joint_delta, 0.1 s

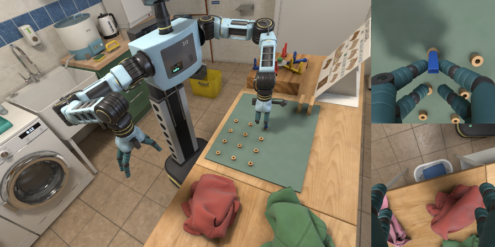R joints -52 84 69 114 -86 107 110, 361 -441 257, 0 0 -100, 0 100 0, 112, tips 19 -66 131, 19 66 131, -19 66 131, -19 -66 131. L joints 84 31 -101 91 -96 76 -5, 486 110 66, 0 0 -100, 40 -92 0, 11, tips 19 14 131, 19 -13 131, -19 -13 131, -19 14 131. Torso joints 726. Base. Camera 840 -543 776, -62 40 -68, 68 71 -19

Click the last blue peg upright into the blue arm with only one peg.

Ri500500500m500500500 L496500497500495494502493t500498500i500502500m500505500r500496500 B500500500
